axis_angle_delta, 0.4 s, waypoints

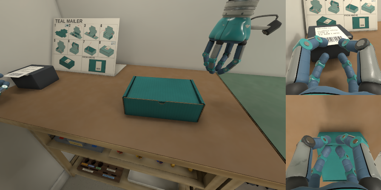R 520 -124 137, 1 0 -100, -75 66 0, 16, tips 0 -15 123, 15 0 123, 0 15 123, -15 0 123. L 406 617 76, 98 -18 1, -13 -69 72, 29, tips 0 21 123, 22 0 123, 0 -21 123, -22 0 123. Base. Head 13 34. Camera 163 19 258, 81 18 -56, 22 -98 0

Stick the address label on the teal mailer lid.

right position: 0.0 0.0 0.0; gripper: 1.6; thumb: 0.0 0.0 0.0; index: 0.0 0.0 0.0; middle: 0.0 0.1 0.0; ring: 0.0 0.0 0.0
left position: 3.0 -0.5 0.0; rotation: -0.29 0.62 0.73 0.1; gripper: 3.0; thumb: 0.0 0.1 0.0; index: 0.0 0.0 0.0; middle: 0.0 0.0 0.0; ring: 0.0 0.0 0.0
base: 0.0 0.0 0.0
